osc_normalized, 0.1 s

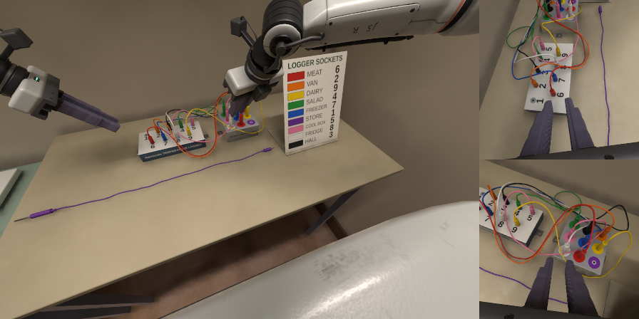R 559 -165 1021, 52 13 -85, 25 -97 1, 21. L 618 186 1017, 14 -54 -83, -97 -24 -1, 21. Base. Camera 143 -26 1303, 61 -22 -76, -34 -94 0

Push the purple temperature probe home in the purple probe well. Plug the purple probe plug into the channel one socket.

[-0.110, 0.043, 0.016, -0.061, 0.124, 0.157, 0.68, -0.097, 0.149, 0.022, 0.206, 0.049, -0.036, 0.67, 0.000, 0.000, 0.000]
